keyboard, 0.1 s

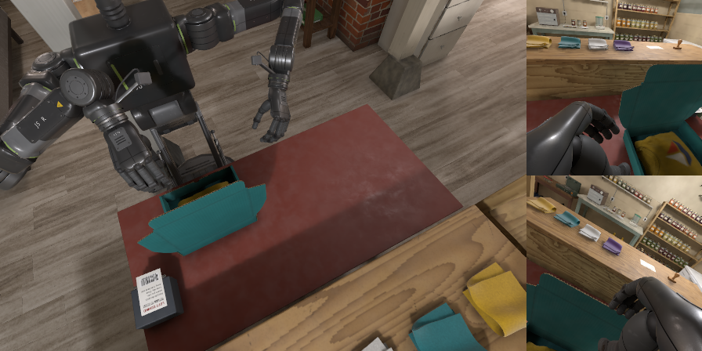R -264 531 306, 22 97 -7, 42 -15 -90, 42, tips 15 18 124, 21 76 125, 4 76 125, -12 76 122, -28 78 109. L -41 655 513, -58 74 -33, -50 0 87, 42, tips 15 -18 124, 21 -75 126, 4 -76 126, -12 -76 121, -28 -78 110. Base. Camera 932, -4 88 48, 100 5 0

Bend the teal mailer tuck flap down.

R> d6 f2 s9 i1 j1
